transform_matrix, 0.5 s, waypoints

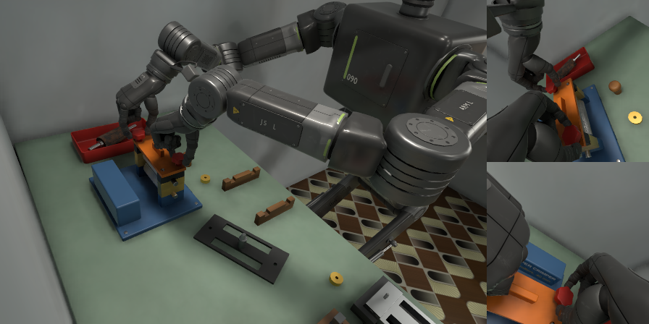R 604 -159 141, 0 1 -100, 100 7 1, 13, tips 14 28 124, 15 68 125, 7 43 67, -10 40 59, -21 40 54. L 546 -43 140, 0 1 -100, -38 93 1, 14, tips 16 -26 124, 15 -66 125, 6 -43 67, -10 -40 59, -21 -39 53. Base. Camera 725 467 544, -45 -66 -60, -87 47 14
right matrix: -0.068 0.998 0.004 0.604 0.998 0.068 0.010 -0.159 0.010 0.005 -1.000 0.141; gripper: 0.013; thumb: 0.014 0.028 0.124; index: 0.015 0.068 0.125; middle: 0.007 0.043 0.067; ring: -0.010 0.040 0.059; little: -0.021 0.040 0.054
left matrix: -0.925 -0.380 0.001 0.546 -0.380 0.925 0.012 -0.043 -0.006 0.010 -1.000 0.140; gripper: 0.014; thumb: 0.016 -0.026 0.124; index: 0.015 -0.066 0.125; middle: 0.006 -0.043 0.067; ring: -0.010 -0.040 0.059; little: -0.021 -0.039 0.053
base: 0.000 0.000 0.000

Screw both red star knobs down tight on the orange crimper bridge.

right matrix: 0.200 0.980 0.000 0.604 0.980 -0.200 0.001 -0.158 0.001 0.000 -1.000 0.140; gripper: 0.000; thumb: 0.017 0.045 0.119; index: 0.018 0.049 0.119; middle: 0.007 0.044 0.063; ring: -0.010 0.042 0.056; little: -0.021 0.041 0.052
left matrix: -0.992 -0.123 0.001 0.546 -0.123 0.992 0.004 -0.042 -0.002 0.004 -1.000 0.141; gripper: 0.000; thumb: 0.017 -0.047 0.118; index: 0.019 -0.045 0.118; middle: 0.006 -0.044 0.063; ring: -0.010 -0.041 0.058; little: -0.021 -0.040 0.052
base: 0.000 0.001 0.001
